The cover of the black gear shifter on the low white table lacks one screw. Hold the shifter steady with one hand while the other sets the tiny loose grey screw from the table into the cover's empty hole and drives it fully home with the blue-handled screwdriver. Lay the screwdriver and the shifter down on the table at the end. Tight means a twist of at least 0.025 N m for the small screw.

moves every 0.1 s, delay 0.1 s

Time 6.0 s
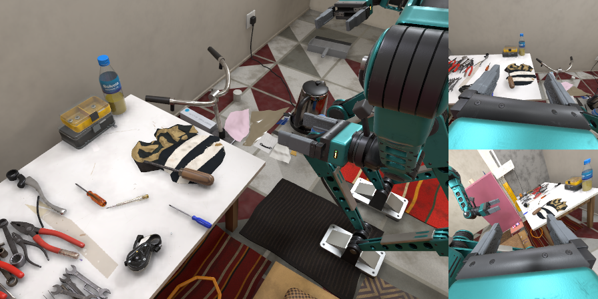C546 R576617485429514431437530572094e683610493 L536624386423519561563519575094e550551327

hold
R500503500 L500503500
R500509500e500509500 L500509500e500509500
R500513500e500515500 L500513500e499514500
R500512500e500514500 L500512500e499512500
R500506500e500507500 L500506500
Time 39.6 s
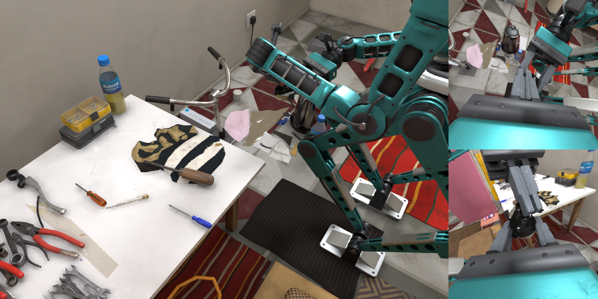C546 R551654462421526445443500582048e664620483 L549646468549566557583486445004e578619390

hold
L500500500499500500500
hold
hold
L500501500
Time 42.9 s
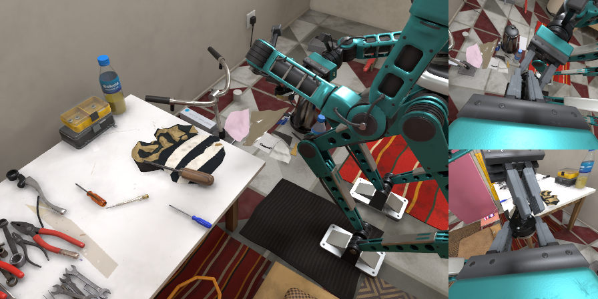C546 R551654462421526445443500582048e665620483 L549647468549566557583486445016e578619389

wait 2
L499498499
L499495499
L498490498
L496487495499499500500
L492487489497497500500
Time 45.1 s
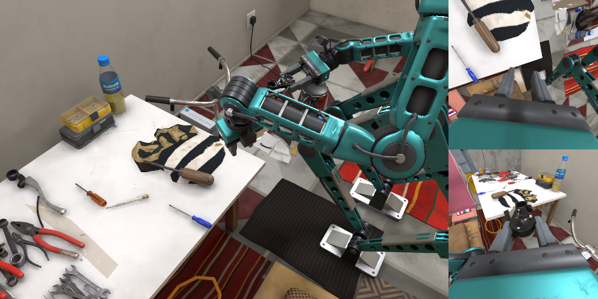C546 R547662479411526462456478587048e662620482 L508654397503596529585482550036e575609354

R496509523508506504500 L472520451493477506500
R497508518507504504500 L474522454494478506500
R497506512505503502500 L478523463495483505500
R498503508503502501500 L483525472497487504500
R499501505501501501500 L490524482498491503500e497501503
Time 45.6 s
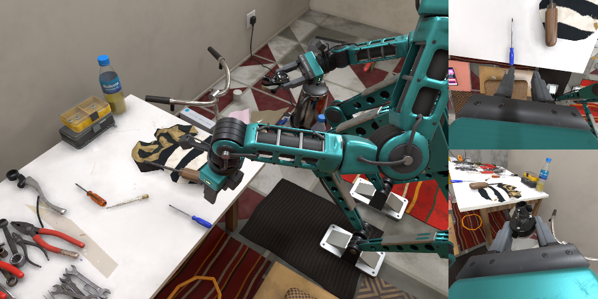C546 R545667491406524475467463587048e657620481 L493666370484598514557497582036e575610355

L495522492499496502500
L497516498499499501500
L499511500
L500505500
hold
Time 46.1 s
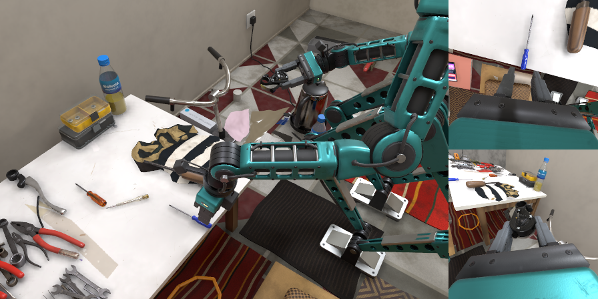C546 R545667492406524475467462587048e657620481 L490675366481597511551500586036e574610356

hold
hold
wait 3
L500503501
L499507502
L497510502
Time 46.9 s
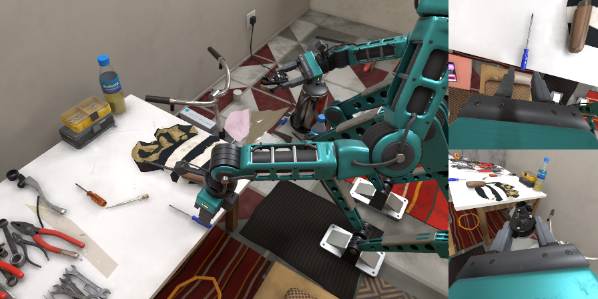C546 R545667492406524475467462587048e657620481 L491677366481598511551500586036e574610357

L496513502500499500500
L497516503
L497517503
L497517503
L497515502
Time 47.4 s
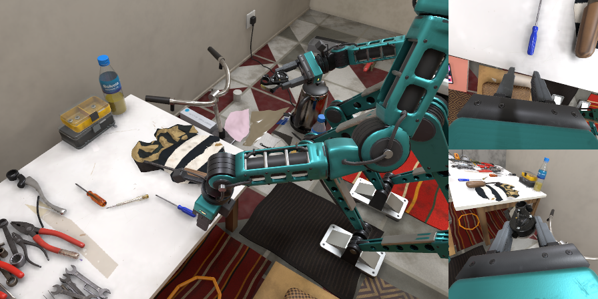C546 R545667492406524475467462587048e657620481 L489685367481598511551500586036e570611360

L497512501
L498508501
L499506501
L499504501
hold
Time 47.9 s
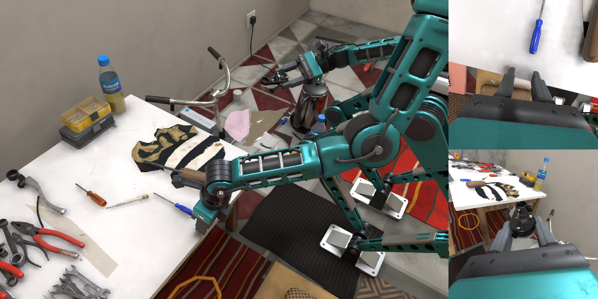C546 R545667492406524475467462587048e657620481 L488690368481598511551500586036e567611363

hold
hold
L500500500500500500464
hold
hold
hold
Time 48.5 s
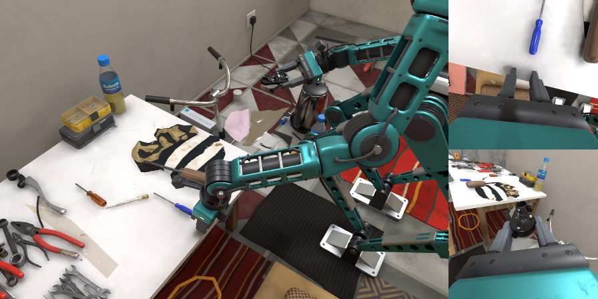C546 R545667492406524475467462587048e657620481 L487690368481598511551500586025e567611364

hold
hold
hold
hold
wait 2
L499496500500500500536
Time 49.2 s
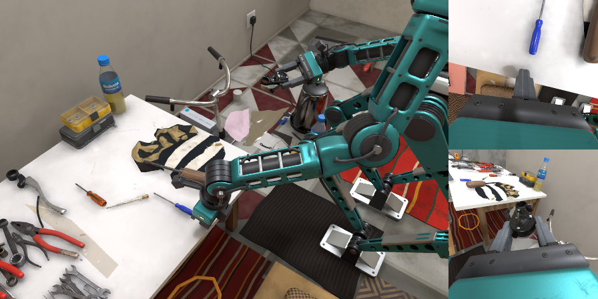C546 R545667492406524475467462587048e657620481 L487690368481598511551500586000e567611364

L498493501
L496490503
L493488506
L488487510
L485488513
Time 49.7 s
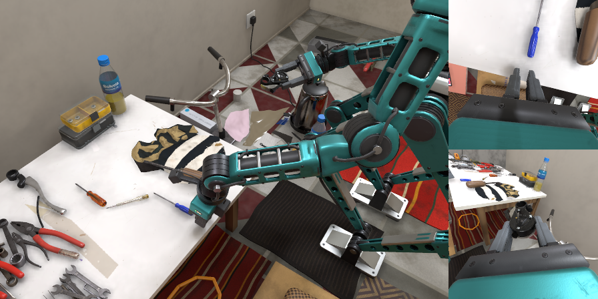C546 R545667492406524475467462587048e657620481 L485686370481597511551500586022e566611363

L485491513
L486495512
L489498509
L493498507
hold
